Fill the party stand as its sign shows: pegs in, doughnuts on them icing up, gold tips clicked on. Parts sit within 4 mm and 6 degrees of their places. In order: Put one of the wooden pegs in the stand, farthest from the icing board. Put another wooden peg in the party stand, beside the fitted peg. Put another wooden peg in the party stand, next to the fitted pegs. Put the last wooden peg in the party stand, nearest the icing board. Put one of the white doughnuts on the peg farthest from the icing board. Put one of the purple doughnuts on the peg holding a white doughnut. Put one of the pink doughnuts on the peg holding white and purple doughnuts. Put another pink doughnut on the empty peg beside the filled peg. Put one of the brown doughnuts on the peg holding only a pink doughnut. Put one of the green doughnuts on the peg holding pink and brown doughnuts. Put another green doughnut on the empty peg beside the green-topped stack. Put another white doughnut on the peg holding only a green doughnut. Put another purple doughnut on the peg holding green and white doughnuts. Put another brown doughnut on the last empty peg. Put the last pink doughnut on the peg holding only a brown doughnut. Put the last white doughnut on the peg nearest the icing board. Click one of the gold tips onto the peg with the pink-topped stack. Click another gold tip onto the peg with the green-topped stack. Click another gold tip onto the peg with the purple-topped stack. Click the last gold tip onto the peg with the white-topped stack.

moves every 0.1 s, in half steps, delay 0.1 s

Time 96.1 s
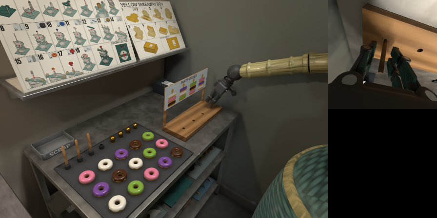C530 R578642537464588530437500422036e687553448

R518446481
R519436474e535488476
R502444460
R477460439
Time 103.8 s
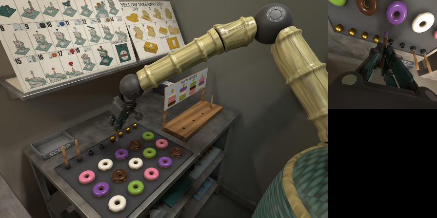C530 R457624438463588530437500422009e585519424

R605500526e589476517
R605500526e590480515
R605500526e593484515
R605500529e594488513
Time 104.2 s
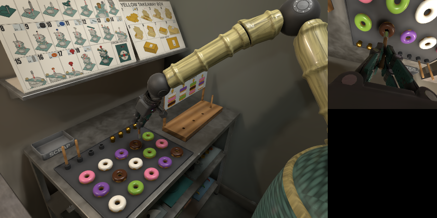C530 R480624443463588529437500422009e605513427

R604500533e597492513
R601500538e597500516
R594500548e595510519
R587502560e594518521
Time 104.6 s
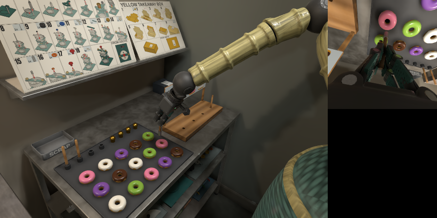C530 R503624450463588529437500422009e627511430

R580500570e590524523
R573500577e584530524
R569500582e578534522
R565500584e573536518
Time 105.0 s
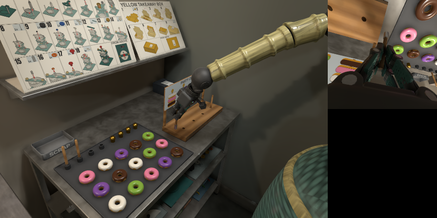C530 R521624465463588529437500422009e647516435

R564498586e570538516
R565500584e566538515
R564500586e564538514
R565500584e561540512
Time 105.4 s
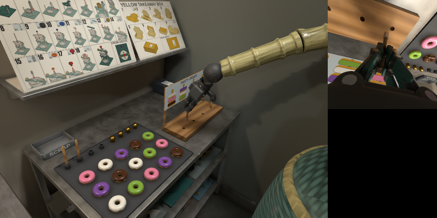C530 R538624486463588529437500422009e667527440

R565500584e556540511
R563498584e552540510
R560498580e544538507
R557500575e538534505
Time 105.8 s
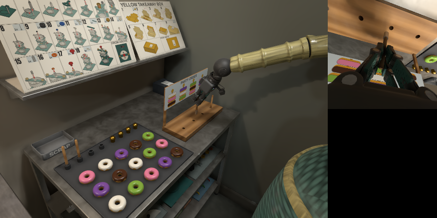C530 R551624503463589529437499422009e677535442

R547500561e528528505
R531498542
R518498523
hold
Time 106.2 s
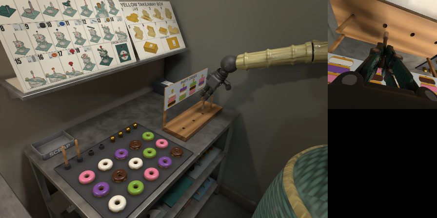C530 R562624517464589529437499422009e683541443

R500498500
hold
hold
hold
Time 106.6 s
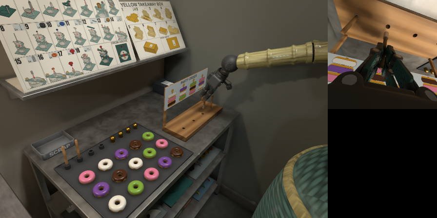C530 R563624518464589529437500422009e684541443

hold
R497498498
hold
hold
hold
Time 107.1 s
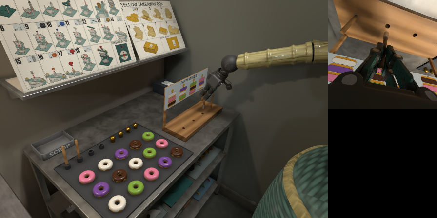C530 R562624517464589529437500422009e683541443

R501516498
R498532499
R498536499
R500532500
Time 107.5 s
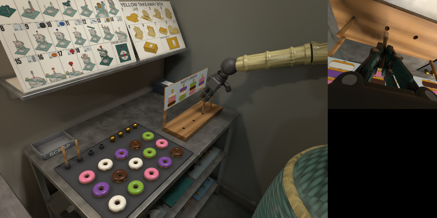C530 R562630517464589529437500422009e682542444

R501526498
R500522497e500512507
R498526499
R500534500
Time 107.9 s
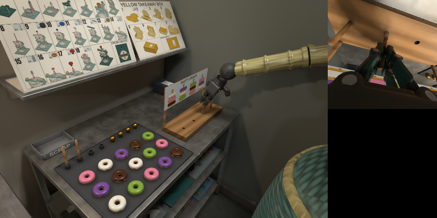C530 R562636517464589529437500422009e682544445

R498532499
R498522499
R498510499
R500508500
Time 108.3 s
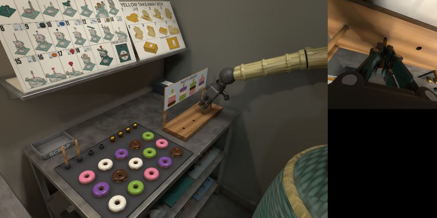C530 R562640517464588529437500422009e681545446

R500508500
hold
R500508500500500500527
hold
hold
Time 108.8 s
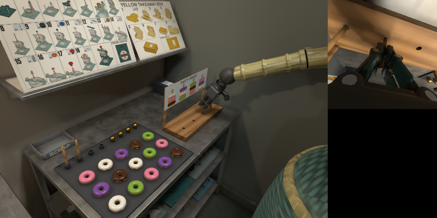C530 R562640517464588530437500422009e681545446

hold
R501492498
R509476491
R516456484e530492482
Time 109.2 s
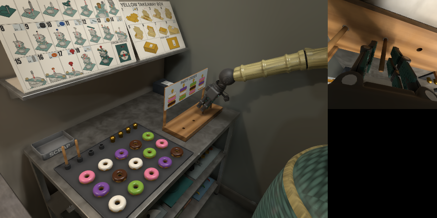C530 R563640517464588529437500422036e682544445

R518442478e536490477
R512440469e530484475
R487452449
R464468430
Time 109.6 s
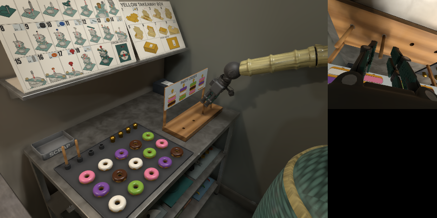C530 R566628511463588530437500422036e688540440

R445484419e468460489
R435494412e455460495
R433500412e447458494
R433500412e441456492
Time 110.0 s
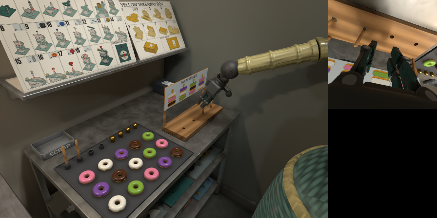C530 R553625493464588530437500422036e678531438

R434498413e437456492
R434498413e434458489
R433500412e429460489
R431500414e426460486
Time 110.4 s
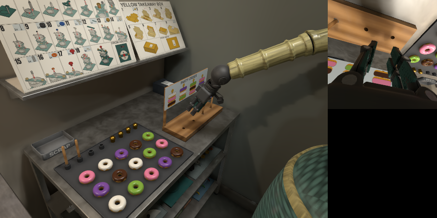C530 R538625474464588530437501422036e663521436

R433500415e423462484
R433500415e420464482
R428500419e415468481
R420500426e408474481
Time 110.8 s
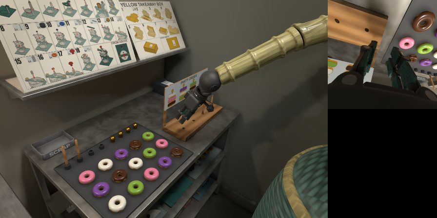C530 R525625458464588530437501422036e649514433

R412500434e403480484
R406500445e402488486
R402500454e400496485
R400500460e402502486
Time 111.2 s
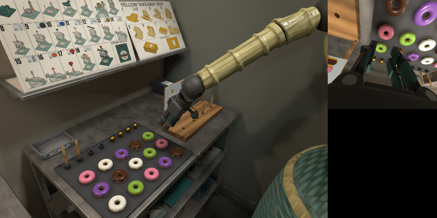C530 R506625443464588530437501422036e627509429

R398500464e404508486
R397500465e404512486
R397502465e406516484
R397500465e410518482
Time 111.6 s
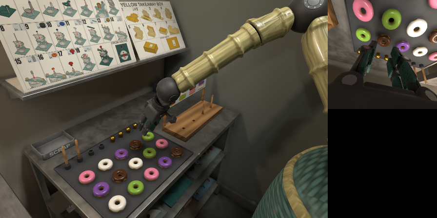C530 R483625435464588530437500422036e605511425

R399500466e411522480
R399498466e412524479
R397500465e413528477
R397502465e415532474
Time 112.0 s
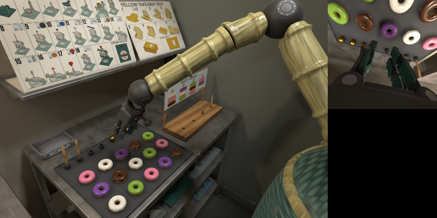C530 R457625426464588530437500422036e580517420

R397500465e417536472
R397500465e419538472
R403498470e423538470
R414500473e432536471
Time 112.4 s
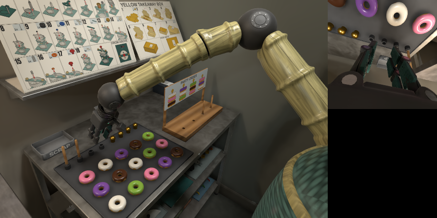C530 R435626419464589529437500422036e562526414

R436500479e449530478
R459500488
R481496496
hold
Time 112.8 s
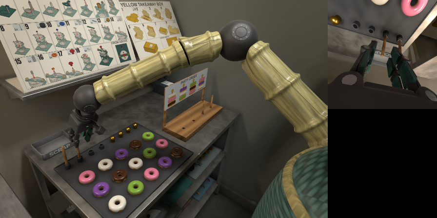C530 R422626415464588530437500422036e554531410

R500500500
hold
hold
hold
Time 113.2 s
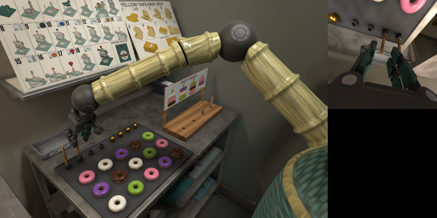C530 R422626415463588530437500422036e554531410

hold
R502500501
hold
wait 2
R493518507
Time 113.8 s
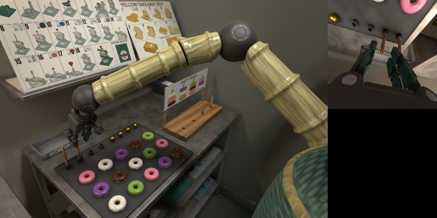C530 R422626415463588530437500422036e554531410

R485538514
R480550518
R480548518e477536508
R483538513e481532509
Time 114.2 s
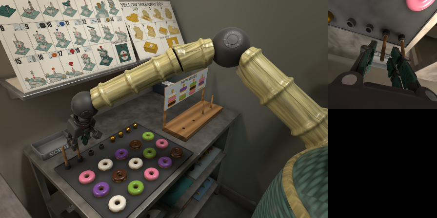C530 R419634418464588530437500422036e550535411

R489528509
R495514504
hold
hold
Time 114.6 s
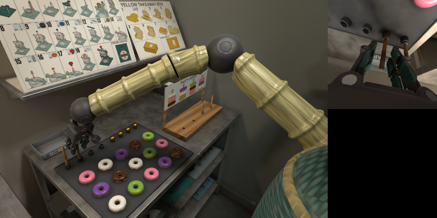C530 R416639420463588530437500422036e547541412

R500498500500500500464
R500500500
hold
hold
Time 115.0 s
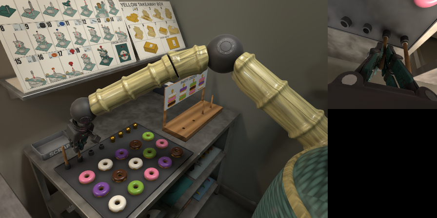C530 R416639420463588530437500422009e547541412

R500496500
R500482500
R502464501
R510446503
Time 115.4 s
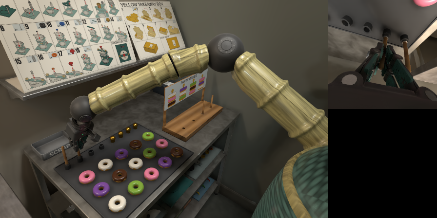C530 R416635420463588530437500422009e548539411

R524440508e535470510
R552450517e554462524
R579466527e572452530
R595480532e581450534
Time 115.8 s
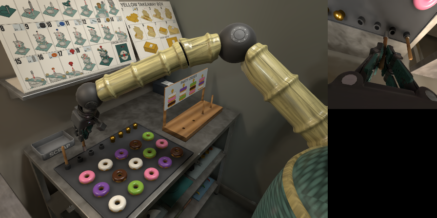C530 R425626422463588530437500422009e555533414

R601492534e584458534
R600500535e584464531
R602502536e584468531
R603500535e585468529
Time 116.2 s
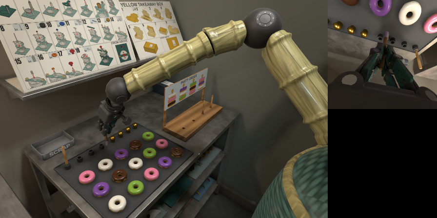C530 R450624431463588530437500422009e579521422

R601500534e586472525
R601500534e587476523
R600500535e588480521
R600500535e589484520
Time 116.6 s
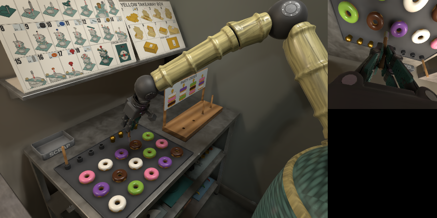C530 R469624437463588530437500422009e593516426

R601502534e592488519
R600500535e593490518
R602500536e596494517
R598498541e596500517
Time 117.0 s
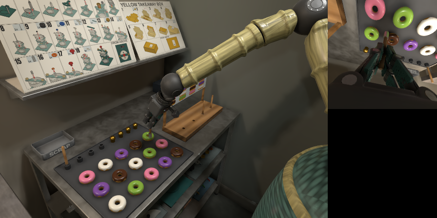C530 R492624445463588530437500422009e614513430

R594500548e596506517
R588500559e595514519
R583500567e592522519
R575500574e584528521
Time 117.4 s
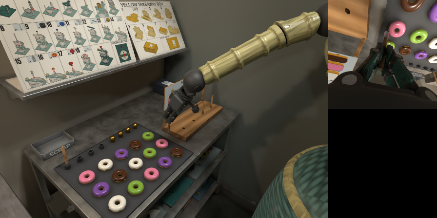C530 R513624456463588529437500422009e636514434

R569500579e579532520
R564500583e575534519
R563500584e570536516
R563498584e567536513
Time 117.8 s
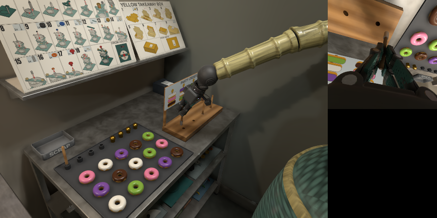C530 R530624476463588529437500422009e658523439

R562498582e565538512
R560500578
R553502570
R539498552
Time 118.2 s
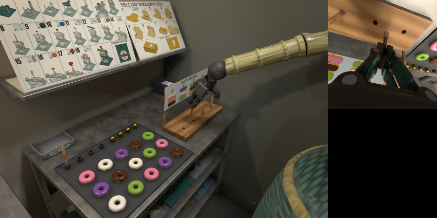C530 R542624492463588529437500422009e669530441

R524496532
R509498514
hold
R500500500
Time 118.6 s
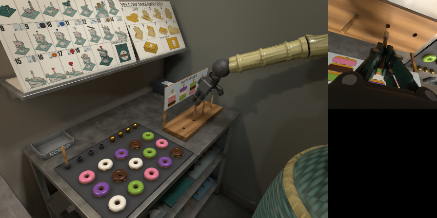C530 R547624498464588529437500422009e674533441

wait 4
R498498499
hold
hold
R498516499e501510508
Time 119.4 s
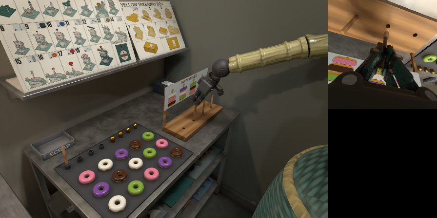C530 R547624498464588530437500422009e673533441

R497534498
R498540499
R498534499
R500524497
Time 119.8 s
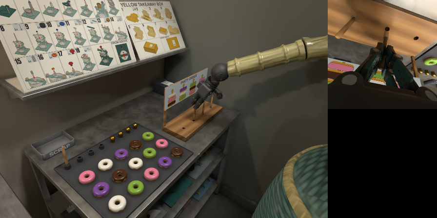C530 R546630498464588529437500422009e672535443

R500522497
R498528499
R500534500e495516511
R500532500e497516510
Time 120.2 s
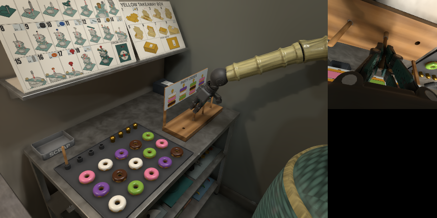C530 R546637498464588530437500422009e670537445

R500524500e495508506
R498512499e498502503
Re499502502
hold
